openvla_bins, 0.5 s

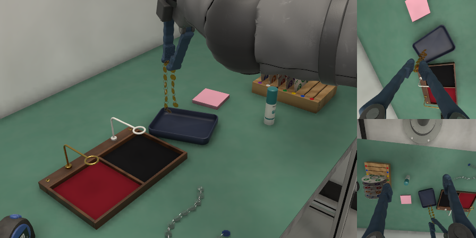R 260 -178 746, 3 84 54, -41 50 -76, 124. L -15 -129 875, -14 69 71, 43 69 -58, 11. Camera 1339, -3 -84 -54

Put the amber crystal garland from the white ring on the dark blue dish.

128 128 128 128 128 128 255 128 146 140 118 132 122 0
